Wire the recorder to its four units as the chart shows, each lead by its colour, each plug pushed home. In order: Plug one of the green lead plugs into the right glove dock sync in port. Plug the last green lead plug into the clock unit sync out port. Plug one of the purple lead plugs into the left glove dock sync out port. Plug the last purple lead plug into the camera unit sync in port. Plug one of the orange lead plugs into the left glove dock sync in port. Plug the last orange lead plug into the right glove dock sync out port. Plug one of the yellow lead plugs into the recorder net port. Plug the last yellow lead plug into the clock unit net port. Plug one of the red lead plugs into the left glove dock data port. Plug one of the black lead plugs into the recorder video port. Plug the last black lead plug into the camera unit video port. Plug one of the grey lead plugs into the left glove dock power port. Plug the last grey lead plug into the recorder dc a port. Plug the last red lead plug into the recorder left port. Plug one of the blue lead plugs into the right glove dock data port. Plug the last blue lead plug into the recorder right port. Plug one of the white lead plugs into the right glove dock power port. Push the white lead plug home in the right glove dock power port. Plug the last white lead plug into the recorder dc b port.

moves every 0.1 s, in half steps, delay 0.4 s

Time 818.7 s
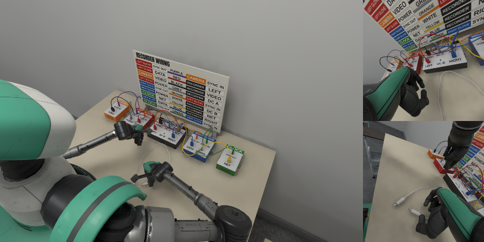C545 R455718379484598494462500593013t517527606i517566608m506543574r490540566l479539560e524643299 L442701420509600500496500400000t518463606i519443608m506456574r490460566l478461559e357677377

R490546498
R494536500
R496526500
R498518498
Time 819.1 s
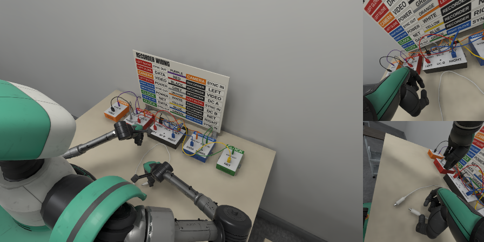C545 R454721379484598493462500592013t517527606i517566608m506543574r490540566l479539560e523645300 L442701420508600500496500400000t518463606i519443608m506456574r490460566l478461559e357677377

R500508500
R500502500
hold
Ri500501500
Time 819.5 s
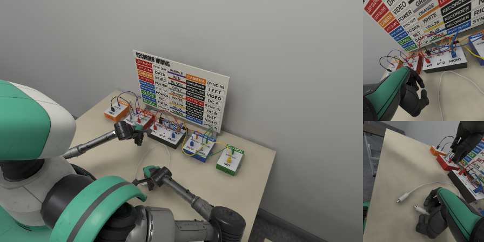C545 R453727379484598493462500592013t517527606i517566608m506543574r490540566l479539560e521647300 L442701420508600500496500400000t518463606i519443608m506456574r490460566l478461559e357677377

Rt500503500i500497500
Rt500505500i500495500
hold
Ri500495500
Rt500502500i500495500
Ri501495500
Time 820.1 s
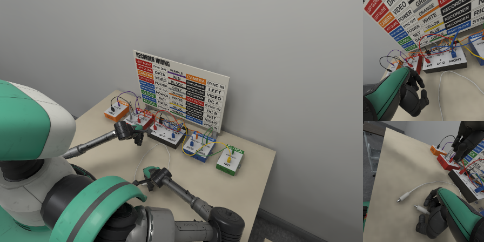C545 R453728379484598493462500592011t517528606i517565608m506543574r490540566l479539560e521648300 L442701420508600500496500400000t518463606i519443608m506456574r490460566l478461559e357677377

Rt500502500i501495500
Rt500503500i501495500
Rt500501499i500499499l500500499
R500498500t501503498i501497497m500500498r500500498l500500498
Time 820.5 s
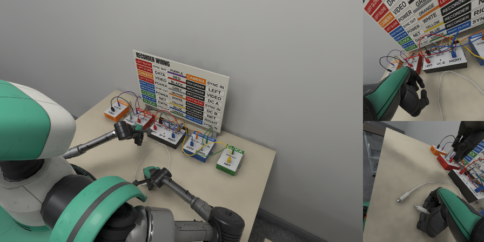C545 R453728379484598493462500592003t517533606i518558608m507543574r490540566l479539560e521648300 L442701420508600500496500400000t518463606i519443608m506456574r490460566l478461559e357677377

R500492500t501506497i501495496m500500497r500500497l501500497
R500484500m500500497
R500480500t501506497i501493497m500500497r500500497l501501497
R500478500m500500497r500500497
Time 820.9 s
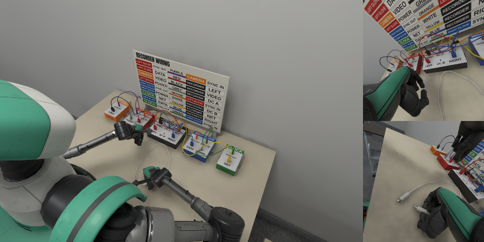C545 R453728379484598493462500592002t517533606i519556608m507543574r490540566l478539560e521648300 L442701420508600500496500400000t518463606i519443608m506456574r490460566l478461559e357677377

R500476500m500500497l500500498
R500476500m500500497r500500497l500500498
R500478500
R500484500m500500497r500501497l500501498
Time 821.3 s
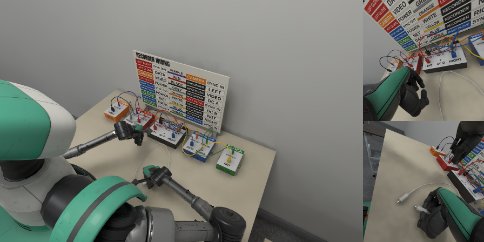C545 R453725379484598493462500592000t518534606i519556607m507544570r490540561l479540556e522647300 L442701420508600500496500400000t518463606i519443608m506456574r490460566l478461559e357677377

hold
Rm500500497l500501498
Rm500501498r499501499
R502492502t501507497i501492496e504490506
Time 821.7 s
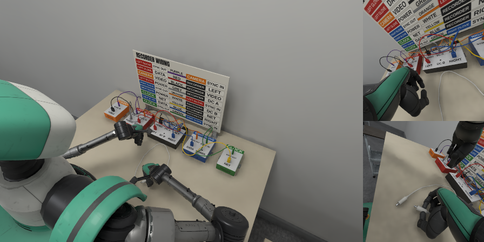C545 R453721379484598493462500592000t518535606i519556608m507544567r491540559l479540554e523645299 L442701420508600500496500400000t518463606i519443608m506456574r490460566l478461559e357677377

R510452508502496494500t501509496i501490495m500501499r499501499l500501499
R523408517507492484500t501510495r500501499
R545396530513486473500t501511495i502489495
R564412541520482463500r500501499
R580438552526476455500
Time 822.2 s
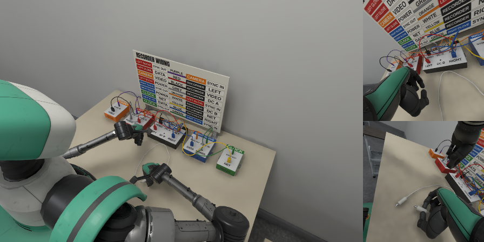C545 R454719379484599493462500592001t518535606i519556608m507544563r490541557l478541552e524642300 L442701420508600500496500400000t518463606i519443608m506456574r490460566l478461559e357678377

R588460558530474451500 L502496500500504502500
R589476560532474451500 L516478505501520516500
R591484560536474454500e506482492 L530460511505538530500
R592490558538474456500e505488488 L539462514508546538500
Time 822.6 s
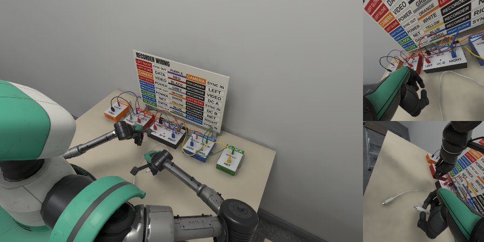C545 R462702384501600501454500589000t518535606i519555608m507545563r490542556l478542551e527635300 L442701420509600500496500400000t518463606i519443608m506456574r490460566l478461559e357677377

R594494558542474456500e503498482 L539478514510548540500
R592494558544474458500 L540488512512548539500
R592494558546474460500 L538490512516548537500
R589494560548474464500 L538494510521548533500
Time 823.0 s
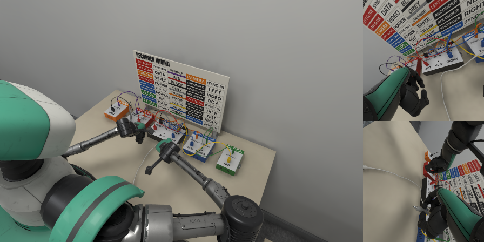C545 R485695399535589529436500577000t518535606i519555608m507545563r490543556l478542551e529629299 L446696421495600502478501402000t518463606i519443608m506456574r490460566l478461559e364674384

R588496558550474466500 L538496512523548531500
R582498554547474470500 L538498512525548531500
R574502545541478474500 L538496512527546527500
R551504526527488483500 L538498510529548525500e505476522
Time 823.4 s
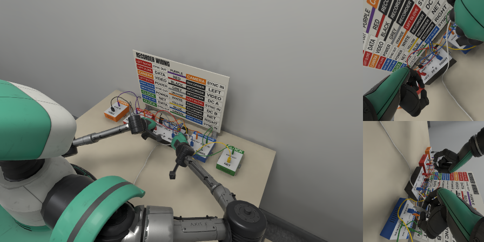C545 R504692412550562560423500564000t517535606i519555608m507545563r490543556l478542551e528633295 L453693424471594519447500415000t518463606i519443608m506456574r490460566l478461559e372667391

R524504507 L536498510531548521500e499476522
L536498512535548520500
R498498500502500500500 L536500512537548518500
L536500512537548514500
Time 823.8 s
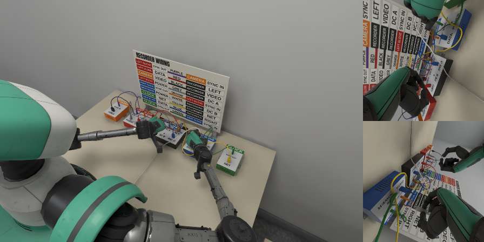C545 R520690423548531582413500550000t517535606i519555608m507545563r490543556l478542551e521649292 L460692428463581546422500438000t518463606i519443608m506456574r490460566l478461559e375663395

L536502512538548510500
L535502514540550506500
L536502512540550504500
L535500514540548500500
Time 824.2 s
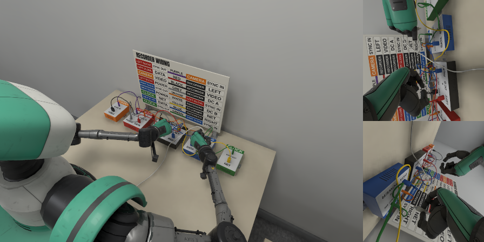C545 R522691423547528584413500549000t517535606i519555608m507545563r490543556l478542551e520651291 L467692430472563572407500464000t518463606i519443608m506456574r490460566l478461559e375660398

L536502512540548496500
L535506514540550492500e480492509
L534510511538548490500e486496505
L522510509526534493500
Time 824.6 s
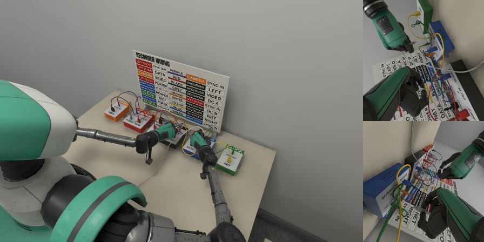C545 R522691423547528584413500549000t517535606i519555608m507545563r490543556l478542551e520651291 L476691433498539592400500498000t518463606i519443608m506456574r490460566l478461559e370657401

hold
hold
hold
R515526483504502502500t503512494i502489492
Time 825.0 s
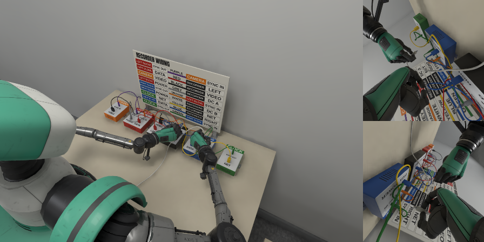C545 R521691423547528584413500549000t517535606i519555608m507545563r490543556l478542551e520651291 L485692436534509594406500534000t518463606i519443608m506456574r490460566l478461559e367656403

R527554469508502502500
R525572471508502504500
R515564485508502504500
R504550496
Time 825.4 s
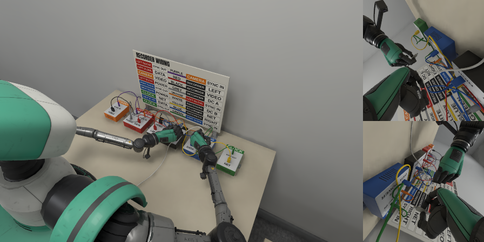C545 R522691423547527584413500549000t517535606i519555608m507545563r490543556l478542551e519653290 L486692436537507593407500537000t518463606i519443608m506456574r490460566l478461559e367656403

R498536500502500502500
R486516507t500514493i503488492
R474506511
R468498511
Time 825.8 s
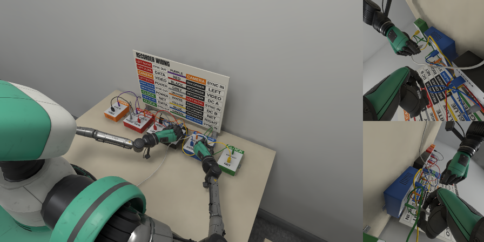C545 R526704418547524585414495550000t519534606i519555608m507545563r490543556l478542551e510664288 L486692436537507593407500537000t518463606i519443608m506456574r490460566l478461559e367656403

R466498509
R464498504
R466500501
R470500497
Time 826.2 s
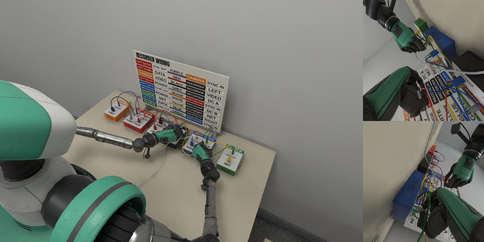C545 R523707420547524585413494550000t518535606i519555608m507545563r490543556l478542551e508666290 L486692436537507593407500537000t518463606i519443608m506456574r490460566l478461559e367656403

R480498497
R504498500
R530498503
R540498506
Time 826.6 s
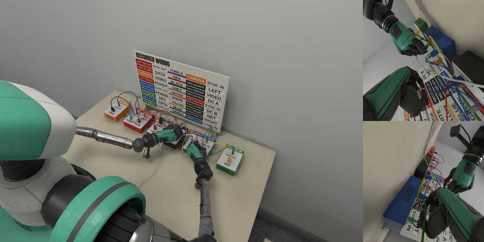C545 R516707421547524585413494550000t518535606i519555608m507545563r490543556l478542551e506668289 L486692436537507593407500537000t518463606i519443608m506456574r490460566l478461559e367656403

R536500508
R520500505
R508500502
hold
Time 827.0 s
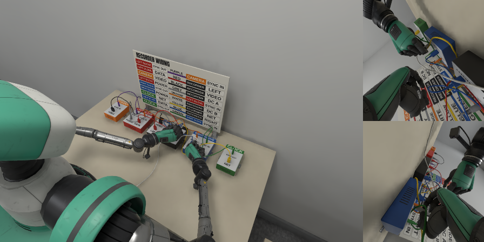C545 R518707421547524585413494550000t518535606i519555608m507545563r490543556l478542551e507667290 L486692436537507593407500537000t518463606i519443608m506456574r490460566l478461559e367656403

hold
R502500504500504508500
R506502510499508514500
R506504508499506512500
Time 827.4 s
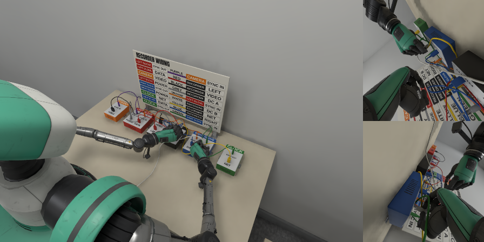C545 R521707422547524585413494550000t518535606i519555608m507545563r490543556l478542551e508666291 L486692436537507593407500537000t518463606i519443608m506456574r490460566l478461559e367656403

R502504504
R498508498
R496510496
Rt501512494i502488493
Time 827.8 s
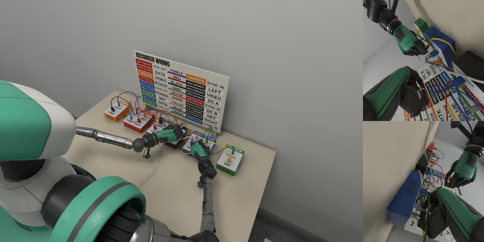C545 R522708423548528583416488553000t518535606i519555608m507545563r490543556l478542551e507667293 L486692436537507593407500537000t518463606i519443608m506456574r490460566l478461559e367656403

Rt502513493i503487492
R500508498
hold
hold
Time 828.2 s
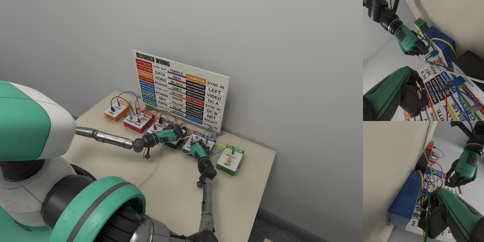C545 R522708423548528583416488553000t517535606i519555608m507545563r490543556l478542551e506668293 L486692436537507593407500537000t518463606i519443608m506456574r490460566l478461559e367656403

R500498498
R500492498
R500484498
R500480500t502510495i502490494
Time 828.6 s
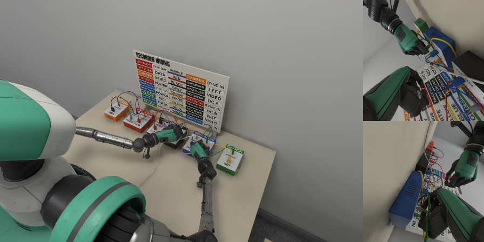C545 R522709423548528583416488553000t516535606i519555608m507545563r490543556l478542551e506668293 L486692436537507593407500537000t518463606i519443608m506456574r490460566l478461559e367656403

R500480500
R500484500
R500490500
R500496500
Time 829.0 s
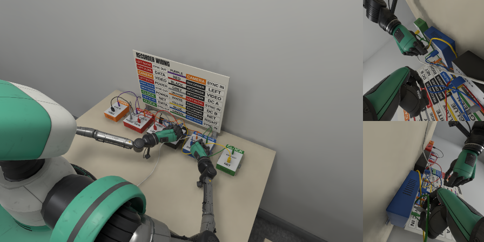C545 R522707422548528583416488553000t517535606i519555608m507545563r490543556l478542551e507667292 L486692436537507593407500537000t518463606i519443608m506456574r490460566l478461559e367656403

hold
hold
R496512494499496488500
R492522490495492480500
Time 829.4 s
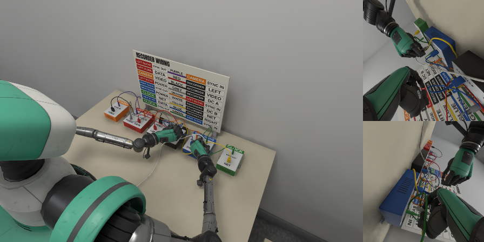C545 R522704422548528583416488553000t517535606i519555608m507545563r490543556l478542551e509665291 L486692436537507593407500537000t518463606i519443608m506456574r490460566l478461559e367656403

R494522492495494484500
R498514498
R498512500
R498510498
R500506498
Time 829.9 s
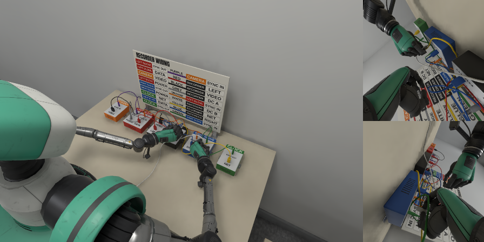C545 R521707421548526584413497550000t517535606i519555608m507545563r490543556l478542551e509665291 L486692436537507593407500537000t518463606i519443608m506456574r490460566l478461559e367656403

hold
Rt502512494i502489493
Rt502513493i503487492
R500504500t502515492i502485490
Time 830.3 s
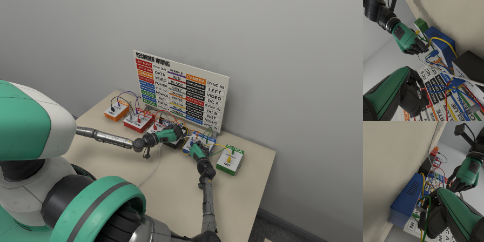C545 R521709421548525584413498550000t517535606i519555608m507545563r490543556l478542551e508666291 L486692436537507593407500537000t518463606i519443608m506456574r490460566l478461559e367656403

R502506498t502518490i501482488
R500506498
R500508498i504482487
R500512498t504518489 L500500500
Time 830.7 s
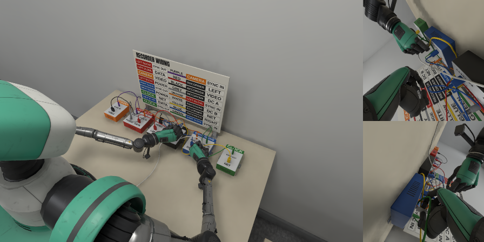C545 R521709421548525584413498550000t517535606i520555609m507545563r490543556l478542551e508666291 L486692436537507593407500537000t518463606i519443608m506456574r490460566l478461559e367656403

R500514498
R500516498
R500518498
R500520498
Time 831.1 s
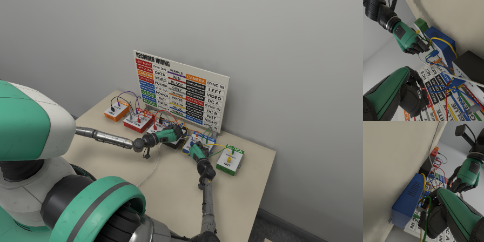C545 R521709421548525584413498550000t516536606i519555609m507545563r490543556l478542551e508666291 L486692436537507593407500537000t518463606i519443608m506456574r490460566l478461559e367656403

hold
hold
R500512498
hold
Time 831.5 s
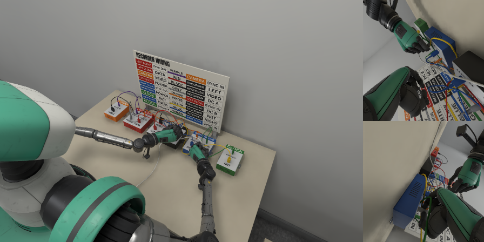C545 R521711421548525584413498550000t516536606i518555609m507545563r490543556l478542551e507667292 L485692436537507593407500537000t518463606i519443608m506456574r490460566l478461559e367656403

Ri504482487 L498498504498500500500
R500506500t504513493i503488491m500500502r500499502l500499501 L481484513488500503500
R500500500t503502499i501500496m500499506r500499504l501498505 L465472523480500507500
Rt502494501i499509499m500497509r500498508 L469476519484500507500
R498496498t502492501i499510499m500499509r500499505l500499504
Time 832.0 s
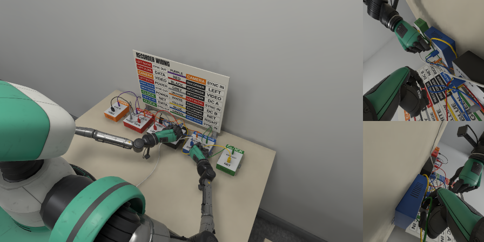C545 R521711421548525584413498550000t516536606i518555609m507545563r490543556l478542551e507667292 L485692436537507593407500537000t518463606i519443608m506456574r490460566l478461559e367656403

R489476481500504500500t501491502i499510500
R484448463496512502500t500496500i499504500r500500502l500500502
R476414455486526509500t500500499
R472394457475536517500i500499501r500500502
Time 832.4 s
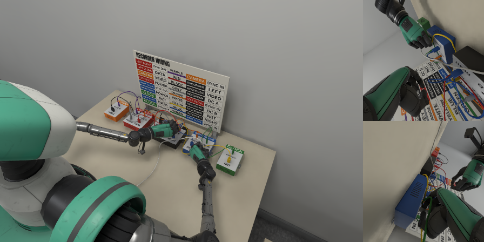C545 R521711421548526584413498550003t517533606i518560607m507543570r490541561l479540555e507667292 L480688439536517591407500537000t518463606i519443608m506456574r490460566l478461559e360651406

R472404455465536526500r500500502l500500501e580382493
R474430451456530536500e560392505
R476448451452522544500e542410506
R476454451452516548500l501499501
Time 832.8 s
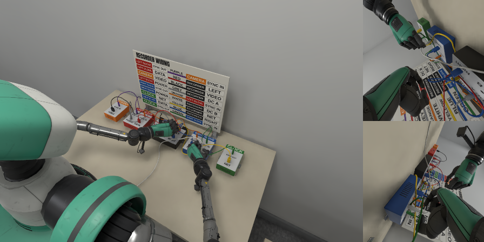C545 R517698414557533576420498560012t518528607i517566607m507543574r490540564l478540558e518655283 L480688439536517592407500537000t518463606i519443608m506456574r490460566l478461559e360651406

R476458453454514550500
R476460457458514546500
R483474475473508531500
R492488492
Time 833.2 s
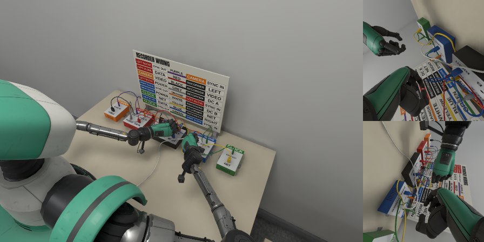C545 R512686403556566550435499576011t518528606i518566608m507543574r490540566l478540558e527636283 L480688439536517592407500537000t518463606i519443608m506456574r490460566l478461559e361651406

hold
hold
hold
hold
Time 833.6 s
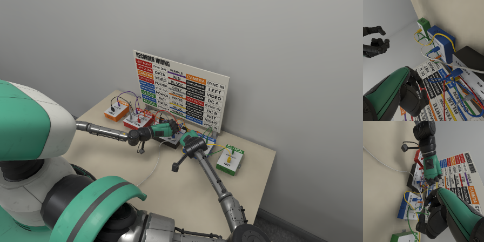C545 R507681395539587529441500581011t518529606i518566608m507543574r490540566l479539559e529630283 L480688439536517592407500537000t518463606i519443608m506456574r490460566l478461559e361651406

R509516520513488487500t499497500i499502499
R518532539527474471500
R522544547536464466500i500502500
R524548547538464466500
R524560547541464468500
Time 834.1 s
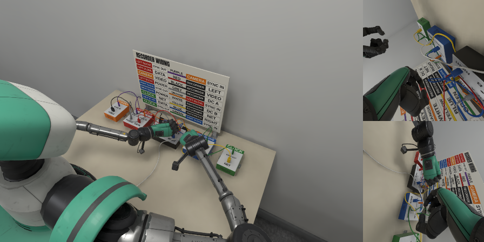C545 R507680395538588529440500580011t518529606i518566608m507543574r490540566l479539559e529631284 L480688439536517592407500537000t518463606i519443608m506456574r490460566l478461559e361651406

R520574543541466472500 L502502498502500498500
R517584533533474477500 L521516489510500494500
R511582521523482485500 L537528480520500493500
R506556508 L531524481516500495500
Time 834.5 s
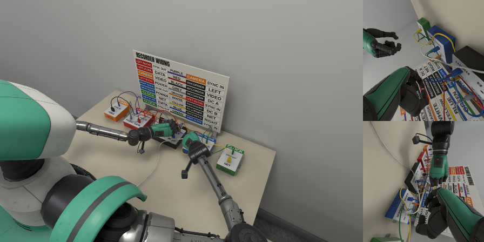C545 R512687404547571553425500566015t517526606i517568608m507543574r490540566l479539559e528635285 L480688439536518592407500537000t518463606i519443608m506456574r490460566l478461559e361651406

R502522502504496498500 L512508491
R500502500
hold
hold
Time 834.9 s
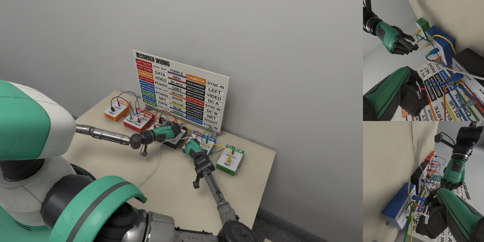C545 R516704413544548576413500550015t517526606i517568608m507543574r490540566l479539559e524644290 L485692436537508593407500537000t518463606i519443608m506456574r490460566l478461559e366656402

hold
R511512517
R521522531
R524522537
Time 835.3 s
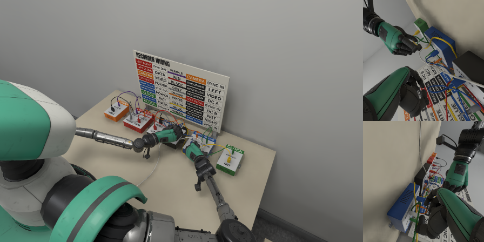C545 R516705413544547577413500549015t517526606i517568608m507543574r490540566l479539559e524644290 L486692436537507593407500537000t518463606i519443608m506456574r490460566l478461559e366657402

R521518531
R515514523
R509510514
R506506508
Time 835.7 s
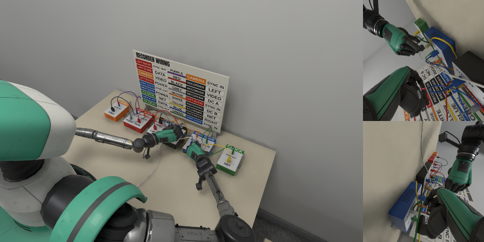C545 R518707416543547577413500549015t517526606i517568608m507543574r490540566l479539559e524643294 L486692436537507593407500537000t518463606i519443608m506456574r490460566l478461559e366657402

hold
R500500500
hold
hold
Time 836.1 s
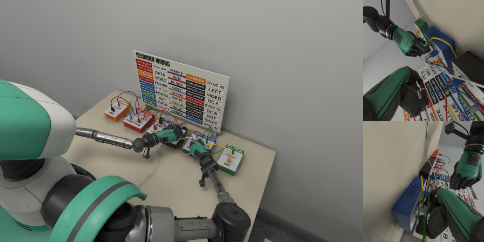C545 R521711421543547577413500549015t517526606i517568608m507543574r490540566l479539559e523643302 L486692436537507593407500537000t518463606i519443608m506456574r490460566l478461559e366657402

Rr500500501
Rt500505500i500495500
hold
Rt501504500i501495500
Rt501502500i501495500
Ri501495500
Rt500502500i500494499
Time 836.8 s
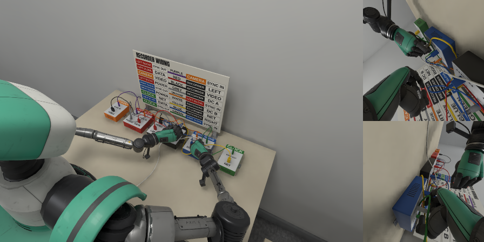C545 R521711421544547577413500549012t517528606i517566608m507543574r490540566l479539559e523643302 L486692436537507593407500537000t518463606i519443608m506456574r490460566l478461559e366657402

Rt500503500i501494499
Rt500503500i501494499
Rt500503500i501494499
Rt500500499i500497498r500500499
